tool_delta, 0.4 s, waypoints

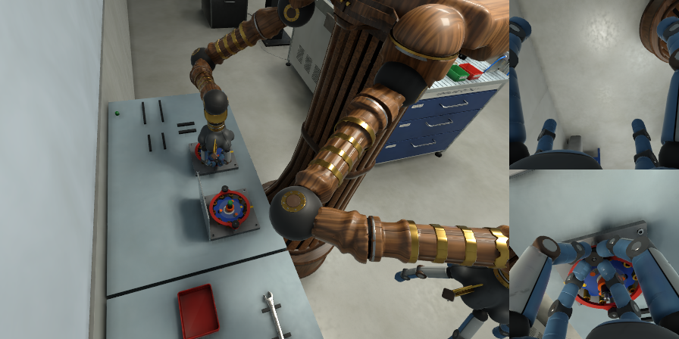R -73 847 744, 0 100 0, -73 0 69, 20, tips 0 -19 178, 19 -1 178, 0 20 178, -20 0 179. L 510 653 178, 0 100 0, -85 0 52, 195, tips 0 110 179, 110 0 179, 0 -110 179, -110 0 179. Base. Camera 1763, 7 77 64, 100 -9 0

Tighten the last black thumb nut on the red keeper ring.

R500500498499501485503t500499500i501500500m500501500r499500500 L500500500500500501500 B500500500
